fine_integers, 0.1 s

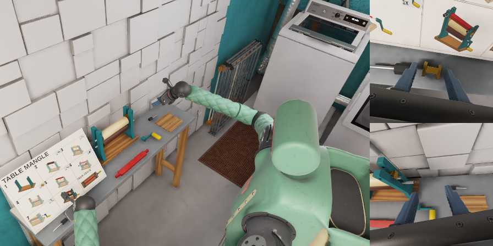R 723 -604 1026, 70 -9 -71, -13 -99 0, 53. L 854 72 807, 51 -20 -84, -37 -93 0, 54. Base. Camera 270 654 2090, 16 -73 -67, -94 -31 11
72274,-60367,102622,28551,-1919,11710,5257,85400,7191,80711,28597,-5471,8505,5351,0,0,0

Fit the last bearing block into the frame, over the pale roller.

72281,-60374,102619,28554,-1921,11707,5257,85388,7170,80725,28578,-5534,8491,5351,5,-2,1
